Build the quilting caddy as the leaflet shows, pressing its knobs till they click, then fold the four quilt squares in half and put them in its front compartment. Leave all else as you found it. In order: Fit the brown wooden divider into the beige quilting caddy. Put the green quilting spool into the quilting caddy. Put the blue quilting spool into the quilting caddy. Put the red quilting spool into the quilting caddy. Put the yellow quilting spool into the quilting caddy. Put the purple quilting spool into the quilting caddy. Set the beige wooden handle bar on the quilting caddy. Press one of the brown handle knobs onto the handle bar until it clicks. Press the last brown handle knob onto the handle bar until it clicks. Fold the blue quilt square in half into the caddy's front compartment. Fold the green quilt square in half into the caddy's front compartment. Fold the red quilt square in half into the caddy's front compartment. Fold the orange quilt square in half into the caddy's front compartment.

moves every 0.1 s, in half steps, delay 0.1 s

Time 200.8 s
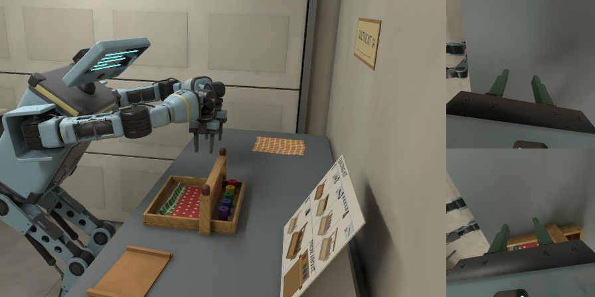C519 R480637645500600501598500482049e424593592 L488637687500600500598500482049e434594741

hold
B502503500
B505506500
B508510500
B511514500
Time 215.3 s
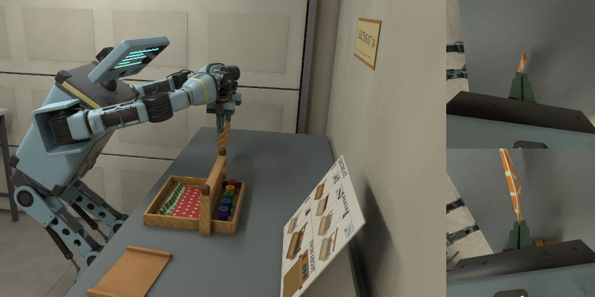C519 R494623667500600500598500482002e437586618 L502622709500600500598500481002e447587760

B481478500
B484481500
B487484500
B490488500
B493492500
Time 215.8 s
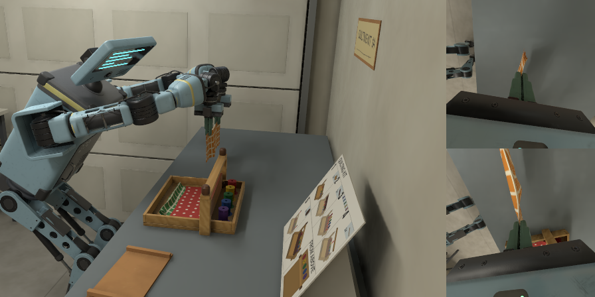C519 R483623656500600500598500482002e426586608 L491622699500600500598500482002e436587750

B496496500
B499498500
B500496500
B499491500
B499486500
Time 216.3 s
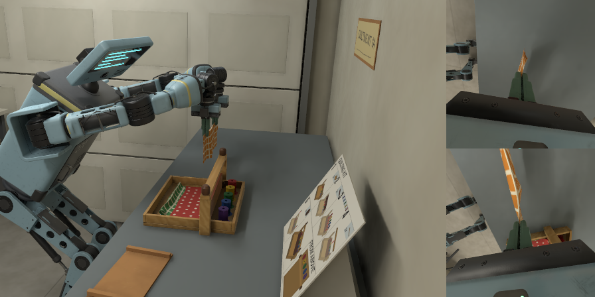C519 R481623654500600500598500482002e424586605 L489623697500600500598500482002e434587747

B499481500
B498476500
B498472500
B498470501
B498467501
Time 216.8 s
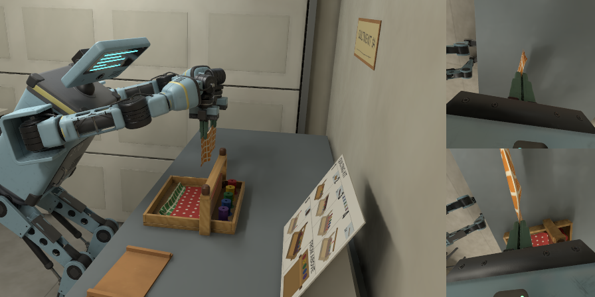C519 R479623643500600500598500482002e422586595 L487623686500600500598500482002e432587737

B498465500
B498463500
B497462500
B497462500
B497463500
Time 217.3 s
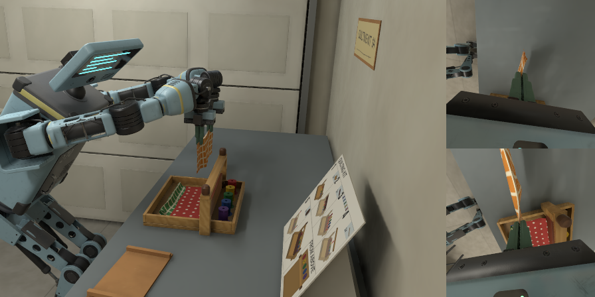C519 R476623625500600500598500482002e419586576 L484623667500600500598500482002e429587718

B498465501
B498467501
B498470500
B498473500
B499477500
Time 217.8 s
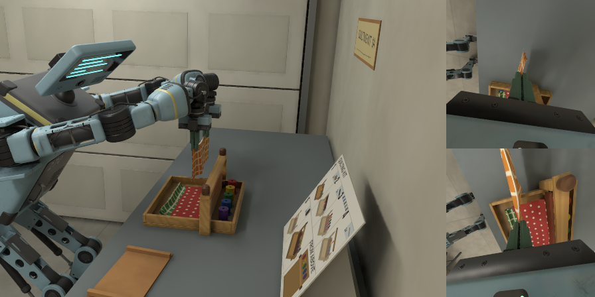C519 R473623607500600500598500482002e415586558 L481623649500600500598500482002e425587700

B499481500
B499485500
B499490500
B500495500
hold
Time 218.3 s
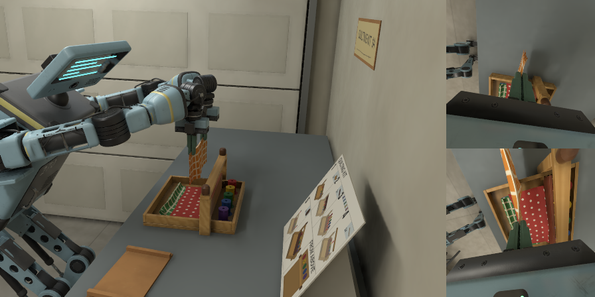C519 R471623597500600500598500482002e414586549 L479622640500600500598500482002e424587691

hold
hold
hold
hold
hold
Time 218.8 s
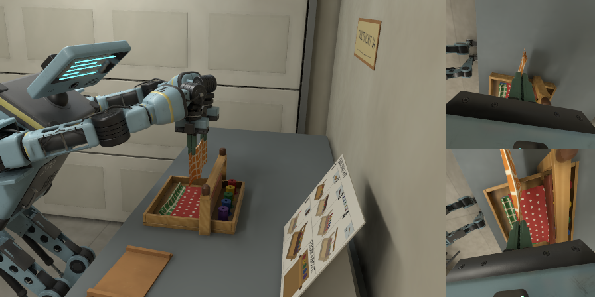C519 R471623597500600500598500482002e414586548 L479622640500600500598500482002e424587691

hold
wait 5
R497500492 L495500492
R492500479 L490500479
R483498460500498498500 L481498460500498498500
R475498444 L475498446500498496500
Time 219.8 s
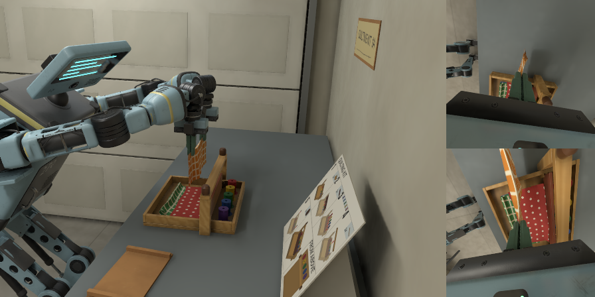C519 R470623595500600500598500483002e414586545 L478623638500600500598500482002e424587690

R471498435500498498500 L469498435500498496500
R472498433500498498500 L468498433498496498500
R472498433498498496500e487500417 L468498433498496498500
R472498433498498498500e483496422 L467498435498498496500
R471500435498496498500 L467500435500498496500
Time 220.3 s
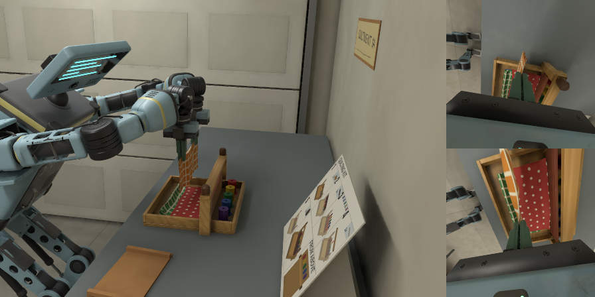C519 R463622579504600500599496485002e413587522 L470622621503600500599497485002e426586684

R475502440500498498500 L471502439500498496500
R480510448500498496500 L480510450498498496500
R488516459498500496500 L487516461498498496500
R491520465498500496500 L491520465498500496500
R493520467499500494500 L493522467499500494500
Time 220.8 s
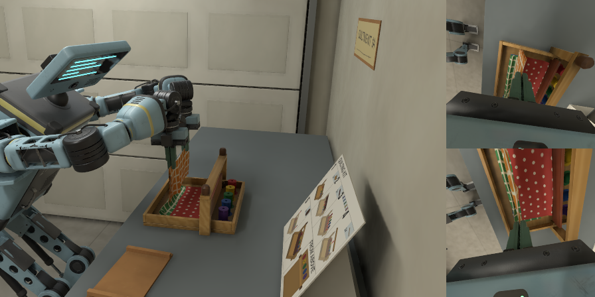C519 R457624564507600499599493486002e408589505 L463624607507600499599493487002e427586676

R494520471499500494500 L494522471499500494500
R498522480499500494500 L498522480501500494500
R505524490499500494500 L505522490499500494500
R510522495499500492500 L510522497499500492500
R516520497499500490500 L516522499499500490500
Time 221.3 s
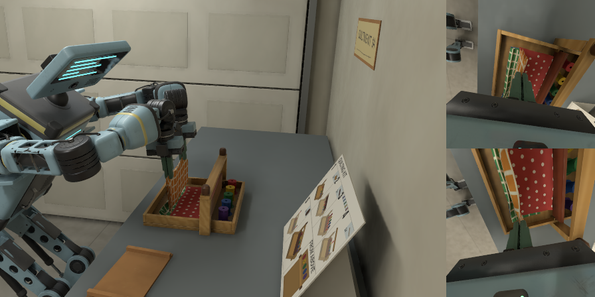C519 R456630557513599498598487486002e405593498 L462630600512599498598488487002e428588673

R520520498499500488500e497502494 L520520498499500488500
R522522498499500486500 L522520496499500486500
R522520498499500486500 L522522498497500486500
R522524496497500486500 L522524498497500486500
R522524496497500484500 L524524498497500484500
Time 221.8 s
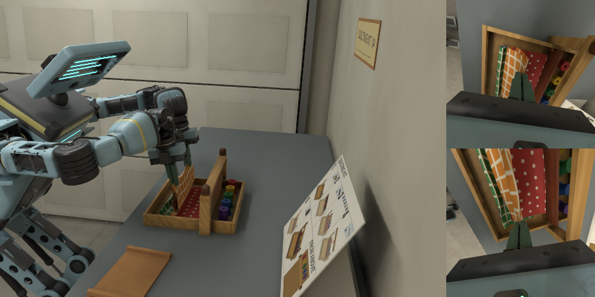C519 R461636557523597497596476487002e404595497 L467635599523597497596477487002e428591674

R522524496497500484500 L522524496499500484500
R522524496499500486500 L522524496499500484500
R522524498499500486500 L522524498497500484500
R522524498497500484500 L522524498497500484500
R522524498497500484500 L524524498497500486500
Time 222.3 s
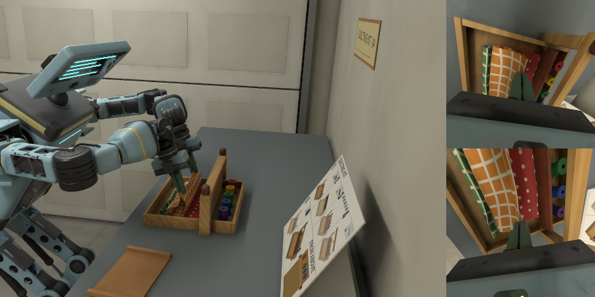C519 R467642556536593495592463487002e404599495 L473642599537593495592463488002e429594675

R522524496497500484500 L524524498499500486500
R522524496499500484500 L522524498499500484500e500506504
R522524498499500484500 L522524496497500484500
R522524498497500486500 L522522498497500484500
R522522496497500486500 L522524498499500484500
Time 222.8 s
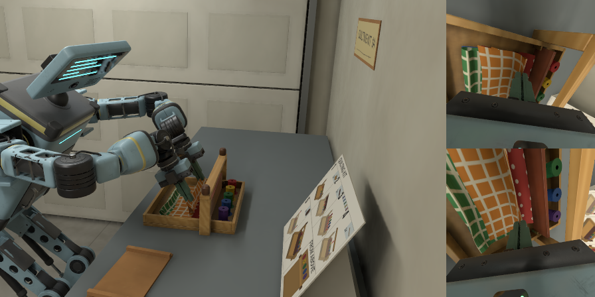C519 R473649555550586493586450488002e404603494 L480648598550587493586450488002e429597676

R522522496497500484500 L522524498499502486500
R520522496499500486500 L520520496497502486500
R514516497499500490500 L514516499499500490500
R510508499499500494500 L508510501499500494500
R504504500 L504504500500500496500
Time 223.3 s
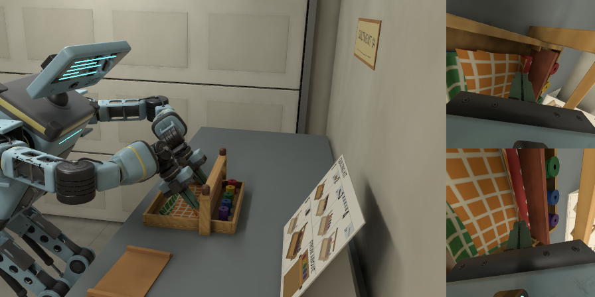C519 R479654554560580492579440489002e404607494 L485654597560580492579440489002e429602676

R500502500500500498500 L502502500
hold
hold
hold
R502500500
R504500498 L502498500
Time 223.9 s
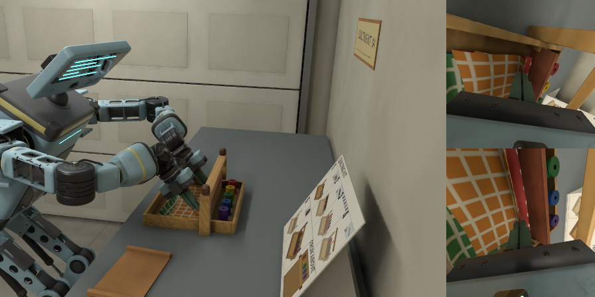C519 R479655554561579492578438489002e404608494 L485655597561579492578438489002e429602675

R506500499 L506500499
R506500499 L508500499
R506500499 L506500499
R506500499 L506500499
R506500501 L506500501
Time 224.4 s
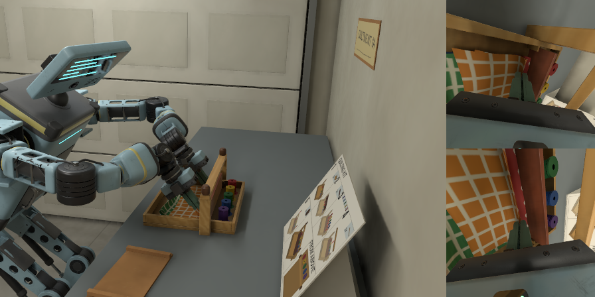C519 R481655554561579492578438489002e404608495 L487655597561579492578438489002e429602675

R504500500 L504500500
hold
hold
hold
R500500500500500500512 L500500500500500500512
hold
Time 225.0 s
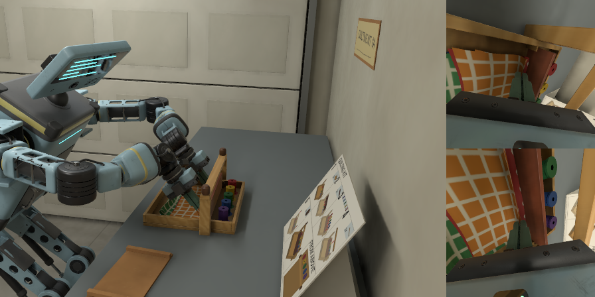C519 R482655554561579492578438489002e404608495 L487655597561579492578438489002e430602674

hold
hold
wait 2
R498496500e502490502 L498498500
R496494500500500500503 L496494500500500500503
R490488501 L490486501
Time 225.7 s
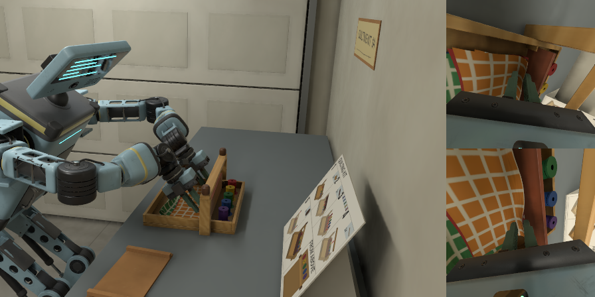C519 R481655554561579492578438489014e404607495 L487654597561579492578438489014e430602674

R486484503500500500503 L488482503500500500504
R484476503 L486478503
R484474503500500500505 L482476502500500500505
R480472502500500504500 L478472502500500504500e497478508
R474470504501500508508 L474468504501500508507e498476504
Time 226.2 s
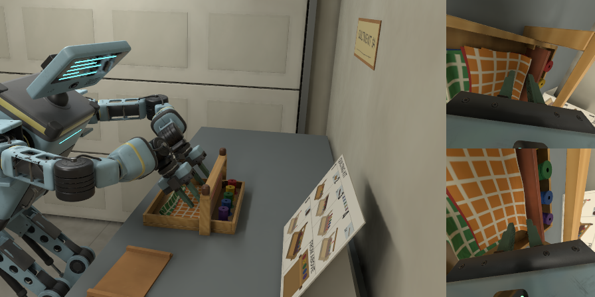C519 R478650554561578492578438489025e403605494 L484649597561579492578438489025e429600676

R470460503501500512500 L469460505501498512500e495470506
R463456505503500516507 L464456503501500516508
R461454507502500520500 L461452505502500518500
R458460502502500520506 L459460509504500520506
R455460486502500518500 L460462523502500518500
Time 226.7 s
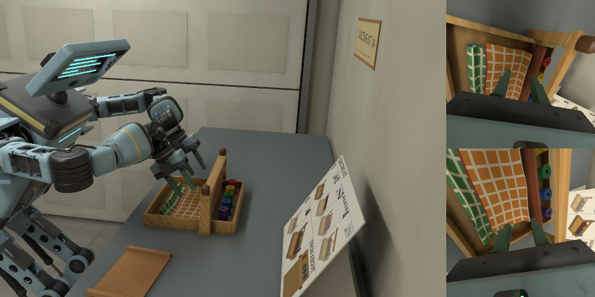C519 R469639556551586493585448488040e402598493 L475639598551585493585448488040e428592678

R449466465503500516506 L457468538501500516506
R444472457501500514500 L454472548501500516500
R442472455501500514506 L453472550503500516505
R442472455503500516500 L456472548503500516500
R442474455503500516506 L454472548503500516506
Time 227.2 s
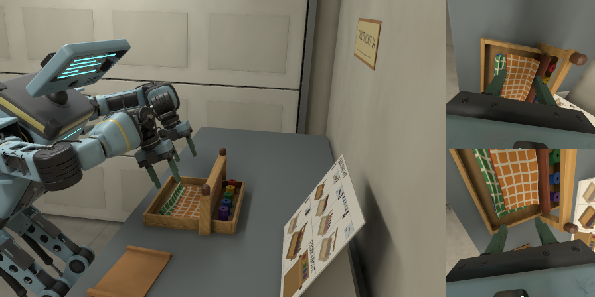C519 R455630548539592495591461488058e396593485 L463630608538592494591462487057e425588687

R442474455501500516500 L453472550503498514500
R442472455501500514505 L454472548503498514505e478482540
R445474459501500514500e461486468 L458474545501500514500
R453478464501500514500 L462478539501500514500
R468482475 L473482530501500510500
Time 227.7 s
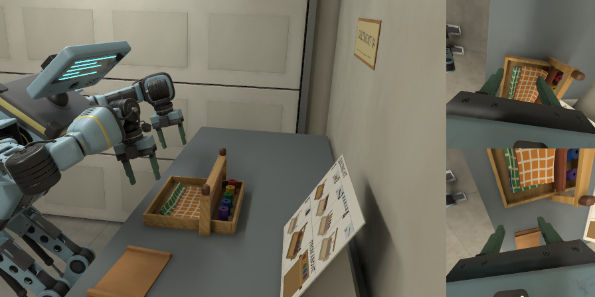C519 R439623536525597497596474487069e386591475 L451623622525597496596475487068e420585698

R479492484501500506500 L484492519
R491496491 L493496507502500502500
hold
hold
hold
